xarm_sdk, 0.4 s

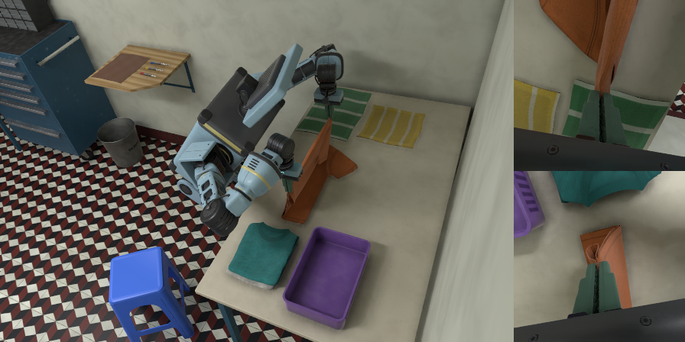R 419 -238 964, 5 0 -100, -100 1 -5, 2. L 423 207 963, 4 0 -100, -100 1 -4, 3. Base. Camera 909 -1165 2118, -39 59 -70, 89 43 -13
right.set_servo_cartesian([419.1, -237.7, 963.8, -177.2, -0.1, -90.5])
right.set_gripper_position(19)
left.set_servo_cartesian([422.8, 206.5, 962.6, -177.5, 0.2, -90.4])
left.set_gripper_position(23)
base.move(0.0, 0.0, 0.0)

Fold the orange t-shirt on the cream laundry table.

right.set_servo_cartesian([452.5, -238.0, 936.3, -180.3, 0.0, -90.5])
right.set_gripper_position(0)
left.set_servo_cartesian([457.4, 204.6, 935.0, -180.6, 0.3, -90.4])
left.set_gripper_position(7)
base.move(0.1, 0.0, 0.0)
